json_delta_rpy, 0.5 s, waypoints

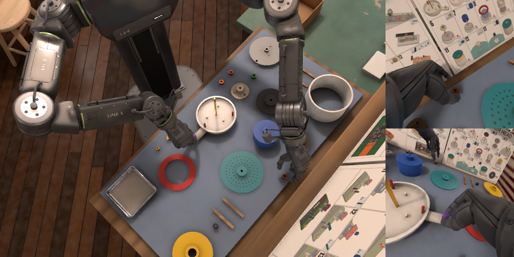R 478 -20 903, -7 31 -95, 100 9 -5, 8, tips 13 23 104, 13 50 105, 6 38 53, -9 36 47, -19 35 42. L 715 171 902, 8 -37 -93, -98 -21 0, 24, tips 13 -14 104, 13 -65 105, 6 -37 62, -8 -34 55, -18 -32 50. Base. Camera 855 -94 1904, -37 8 -92, 45 89 -11

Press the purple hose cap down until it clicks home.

{"right": {"position": {"x": -13.4, "y": -0.3, "z": 18.7}, "rotation": {"roll": 0.1, "pitch": 0.0, "yaw": 0.0}, "grip": 0.15, "thumb": {"thumb_x": 0.0, "thumb_y": -0.3, "thumb_z": -0.1}, "index": {"index_x": 0.0, "index_y": 5.9, "index_z": -0.1}, "middle": {"middle_x": 0.0, "middle_y": 0.0, "middle_z": 4.7}, "ring": {"ring_x": 0.0, "ring_y": -1.2, "ring_z": 4.7}, "little": {"little_x": 0.5, "little_y": -1.5, "little_z": 3.6}}, "left": {"rotation": {"roll": 0.1, "pitch": 0.1, "yaw": 0.1}, "grip": 0.29, "thumb": {"thumb_x": -0.1, "thumb_y": 0.2, "thumb_z": 0.0}, "index": {"index_x": 0.0, "index_y": -0.8, "index_z": -0.3}, "middle": {"middle_x": 0.0, "middle_y": 0.0, "middle_z": 0.1}, "ring": {"ring_x": 0.2, "ring_y": -0.1, "ring_z": 0.2}, "little": {"little_x": 0.2, "little_y": 0.0, "little_z": 0.1}}, "base": {"forward": -0.1, "left": 0.0, "turn_left": 0.0}}
